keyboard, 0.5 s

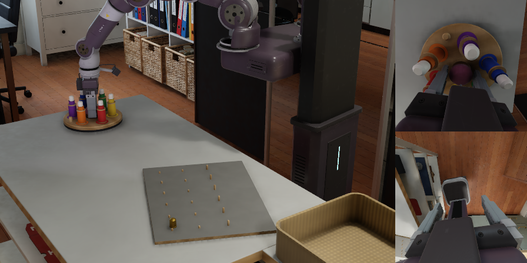R 163 572 2210, 0 100 0, 73 0 68, 94. L -366 748 1935, -1 100 -1, -12 1 99, 60. Base. Camera 789, 0 39 92, 100 1 0

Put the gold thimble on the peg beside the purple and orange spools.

L> r59
